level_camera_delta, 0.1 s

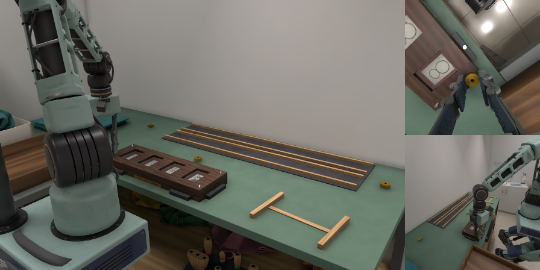R -320 451 1110, 0 100 1, -88 0 -47, 24. Base. Camera 512, -1 35 94, 100 3 0

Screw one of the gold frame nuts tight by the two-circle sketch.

R500501500500505501513
